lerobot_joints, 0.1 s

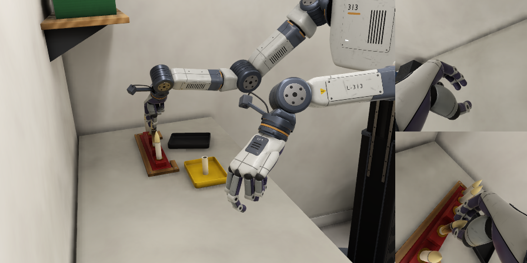R joints 40 23 -1 58 -19 -99 84, 590 -534 147, 0 0 -100, -22 -98 0, 11, tips 16 34 124, 24 60 125, 5 59 125, -10 40 59, -21 40 54. L joints 75 20 -78 53 51 -57 43, 773 159 227, 0 0 -100, -100 -5 0, 30, tips 15 -24 125, 24 -69 125, 6 -69 125, -10 -40 66, -22 -39 59. Torso joints 877. Base. Camera 1228 637 648, -54 -75 -38, -80 60 -5
{"right_j1.pos": 40.5, "right_j2.pos": 23.3, "right_j3.pos": -0.6, "right_j4.pos": 58.2, "right_j5.pos": -19.4, "right_j6.pos": -98.9, "right_j7.pos": 84.3, "right_grip.pos": 11, "right_thumb_x.pos": 15.7, "right_thumb_y.pos": 34.1, "right_thumb_z.pos": 124.1, "right_index_x.pos": 23.7, "right_index_y.pos": 60.4, "right_index_z.pos": 124.9, "right_middle_x.pos": 5.4, "right_middle_y.pos": 59.0, "right_middle_z.pos": 124.9, "right_ring_x.pos": -9.6, "right_ring_y.pos": 39.8, "right_ring_z.pos": 59.3, "right_little_x.pos": -21.1, "right_little_y.pos": 39.6, "right_little_z.pos": 53.7, "left_j1.pos": 75.0, "left_j2.pos": 19.7, "left_j3.pos": -78.3, "left_j4.pos": 52.7, "left_j5.pos": 50.8, "left_j6.pos": -57.3, "left_j7.pos": 42.8, "left_grip.pos": 31, "left_thumb_x.pos": 14.7, "left_thumb_y.pos": -24.3, "left_thumb_z.pos": 124.6, "left_index_x.pos": 23.6, "left_index_y.pos": -69.3, "left_index_z.pos": 125.5, "left_middle_x.pos": 6.1, "left_middle_y.pos": -69.0, "left_middle_z.pos": 125.2, "left_ring_x.pos": -9.9, "left_ring_y.pos": -40.2, "left_ring_z.pos": 66.0, "left_little_x.pos": -21.7, "left_little_y.pos": -39.4, "left_little_z.pos": 59.1, "t1.pos": 877.3, "forward.pos": 0.0, "left.pos": 0.0, "turn_left.pos": 0.0}

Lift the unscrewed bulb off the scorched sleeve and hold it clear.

{"right_j1.pos": 30.3, "right_j2.pos": 28.4, "right_j3.pos": -0.6, "right_j4.pos": 72.6, "right_j5.pos": -8.3, "right_j6.pos": -88.3, "right_j7.pos": 62.7, "right_grip.pos": 0, "right_thumb_x.pos": 17.0, "right_thumb_y.pos": 50.4, "right_thumb_z.pos": 118.3, "right_index_x.pos": 22.5, "right_index_y.pos": 53.7, "right_index_z.pos": 122.8, "right_middle_x.pos": 5.4, "right_middle_y.pos": 51.8, "right_middle_z.pos": 121.9, "right_ring_x.pos": -9.6, "right_ring_y.pos": 40.8, "right_ring_z.pos": 57.3, "right_little_x.pos": -21.1, "right_little_y.pos": 40.6, "right_little_z.pos": 51.7, "left_j1.pos": 75.0, "left_j2.pos": 19.6, "left_j3.pos": -78.3, "left_j4.pos": 52.4, "left_j5.pos": 50.8, "left_j6.pos": -57.2, "left_j7.pos": 42.7, "left_grip.pos": 31, "left_thumb_x.pos": 14.8, "left_thumb_y.pos": -24.1, "left_thumb_z.pos": 124.6, "left_index_x.pos": 23.6, "left_index_y.pos": -69.3, "left_index_z.pos": 126.0, "left_middle_x.pos": 6.3, "left_middle_y.pos": -69.4, "left_middle_z.pos": 125.7, "left_ring_x.pos": -9.9, "left_ring_y.pos": -39.9, "left_ring_z.pos": 65.7, "left_little_x.pos": -21.5, "left_little_y.pos": -39.4, "left_little_z.pos": 59.1, "t1.pos": 877.4, "forward.pos": 0.1, "left.pos": 0.2, "turn_left.pos": 0.0}
